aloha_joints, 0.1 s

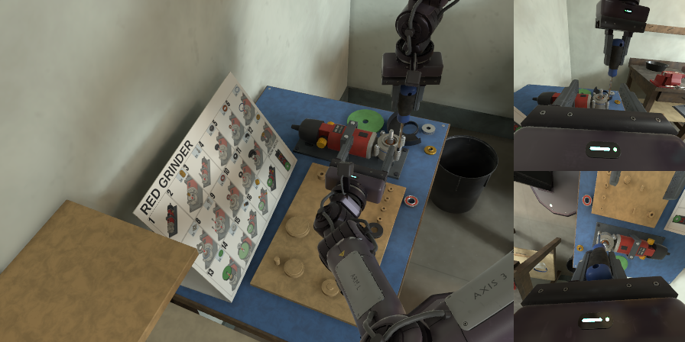R joints 119 40 -128 127 -66 6 -116, 372 -176 220, 0 -5 -100, 96 29 -1, 33. L joints 48 44 -94 94 4 40 -132, 412 -53 192, 0 -100 1, -100 0 0, 75. Torso joints 849. Base. Camera 269 607 898, 36 -55 -75, -90 -43 -12
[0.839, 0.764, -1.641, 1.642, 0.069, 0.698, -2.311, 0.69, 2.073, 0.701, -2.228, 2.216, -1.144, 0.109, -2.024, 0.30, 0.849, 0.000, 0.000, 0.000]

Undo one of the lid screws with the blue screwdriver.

[0.840, 0.765, -1.641, 1.643, 0.069, 0.698, -2.310, 0.69, 2.086, 0.708, -2.250, 2.233, -1.114, 0.085, -2.526, 0.00, 0.848, 0.000, 0.000, 0.000]
